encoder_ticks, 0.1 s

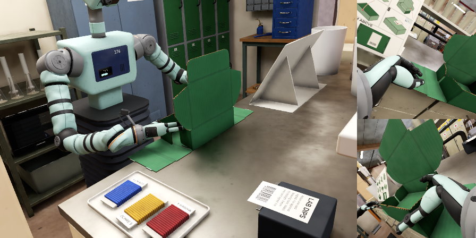R joints 26 18 -3 90 109 -62 32, 531 -82 67, -13 98 -12, 98 15 11, 81, tips 13 -25 95, 18 102 95, 9 107 94. L joints 5 44 1 114 78 -43 73, 496 261 58, 34 -89 -32, -92 -38 7, 6, tips 13 -30 105, 18 -49 106, 3 -49 105. Torso joints 265. Base. Camera 1175 -693 456, -65 65 -39, 73 68 -9
2349,2248,2012,3072,3289,1342,2417,81,13,-25,95,18,102,95,9,107,94,2105,2549,2065,3350,2931,1562,2881,6,13,-30,105,18,-49,106,3,-49,105,265,0,0,2048

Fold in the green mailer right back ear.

2351,2249,2009,3065,3289,1341,2427,81,13,-22,96,17,102,95,3,105,95,2066,2558,2073,3285,3034,1615,2674,6,13,-30,105,18,-49,106,3,-49,105,265,0,0,2048
